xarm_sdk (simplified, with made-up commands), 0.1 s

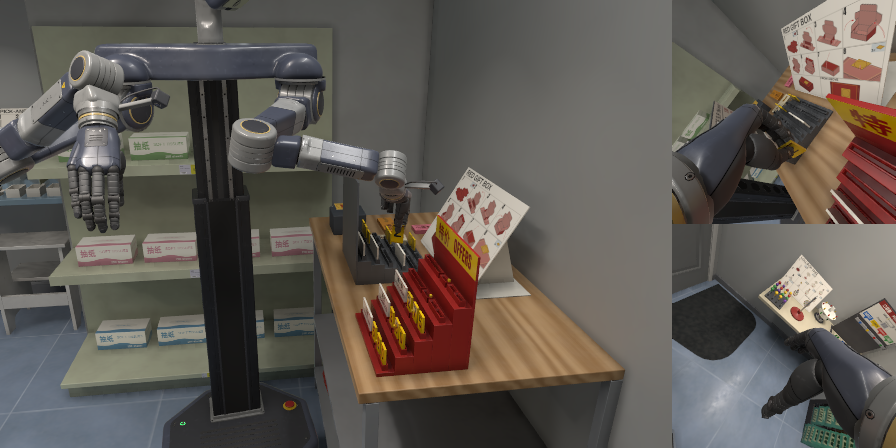R 532 -193 414, 0 0 -100, 100 0 0, 96, tips 15 -12 123, 21 106 124, 4 106 125, -13 107 122, -28 104 102. L 251 426 227, -19 3 -98, 84 -51 -18, 1, tips 15 -39 124, 24 -54 126, 6 -55 125, -10 -43 56, -22 -42 51. Base. Camera 1415 -47 700, -91 24 -35, 25 97 1
right.set_servo_cartesian([531.8, -192.9, 414.2, -179.8, 0.0, 90.0])
right.set_gripper_position(850)
right.move_thumb(14.9, -12.0, 123.1)
right.move_index(21.1, 105.6, 124.2)
right.move_middle(3.9, 106.3, 125.3)
right.move_ring(-12.6, 106.7, 121.6)
right.move_little(-28.1, 104.4, 102.2)
left.set_servo_cartesian([250.9, 426.4, 227.2, -169.9, 3.9, 59.7])
left.set_gripper_position(6)
left.move_thumb(15.1, -38.6, 124.2)
left.move_index(24.0, -53.9, 125.6)
left.move_middle(5.9, -54.6, 125.3)
left.move_ring(-9.7, -43.1, 55.7)
left.move_little(-21.9, -41.6, 50.6)
base.move(0.0, 0.0, 0.0)

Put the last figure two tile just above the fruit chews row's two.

right.set_servo_cartesian([532.0, -193.1, 414.4, -179.9, 0.0, 90.0])
left.set_servo_cartesian([292.4, 415.9, 234.0, -170.8, 3.6, 46.1])
left.set_gripper_position(0)
left.move_thumb(16.1, -49.7, 120.3)
left.move_index(22.7, -48.2, 123.6)
left.move_middle(6.3, -50.3, 123.1)
left.move_ring(-9.8, -43.3, 55.6)
left.move_little(-21.6, -41.6, 50.5)
base.move(0.0, 0.1, 0.0)
